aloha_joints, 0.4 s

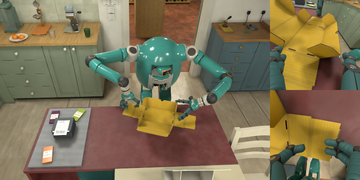R joints 86 88 -66 121 -80 71 -29, 425 -248 28, 4 21 -98, -14 -97 -22, 43, tips 0 -31 129, 12 29 131, -12 30 131. L joints 64 62 -43 99 -55 60 -151, 475 78 48, -11 -86 -50, -99 9 6, 126, tips 0 80 144, 12 -86 141, -12 -82 143. Torso joints 433. Base. Camera 1515 -277 1113, -76 4 -64, 5 100 0
[1.116, 1.083, -0.745, 1.727, -0.959, 1.053, -2.643, 1.00, 0.000, 0.080, 0.144, 0.012, -0.086, 0.141, -0.012, -0.082, 0.143, 1.493, 1.538, -1.154, 2.118, -1.399, 1.239, -0.507, 0.34, 0.000, -0.031, 0.129, 0.012, 0.029, 0.131, -0.012, 0.030, 0.131, 0.433, 0.000, 0.000, 0.000]

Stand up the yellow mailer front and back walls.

[1.112, 1.087, -0.744, 1.737, -0.960, 1.049, -2.639, 1.00, 0.000, 0.080, 0.144, 0.012, -0.086, 0.141, -0.012, -0.082, 0.143, 1.491, 1.537, -1.155, 2.118, -1.402, 1.238, -0.507, 0.35, 0.000, -0.031, 0.129, 0.012, 0.030, 0.131, -0.012, 0.030, 0.131, 0.433, 0.000, 0.000, 0.000]
